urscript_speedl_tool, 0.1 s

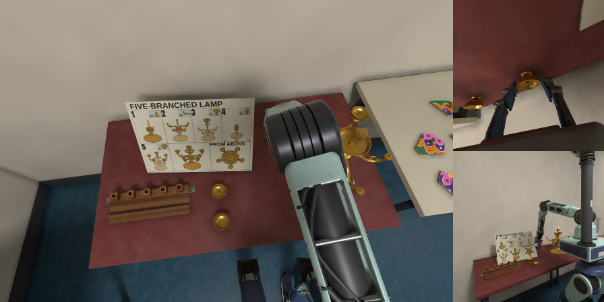R 184 777 534, 16 75 64, -97 0 24, 59. Base. Camera 814, -4 90 43, 100 4 0

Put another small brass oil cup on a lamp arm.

speedl(in_tool([0.000, 0.000, 0.000, 0.00, 0.00, 0.00]), a=5)
rq_move(209)
set_base([0.000, 0.000, 0.00])
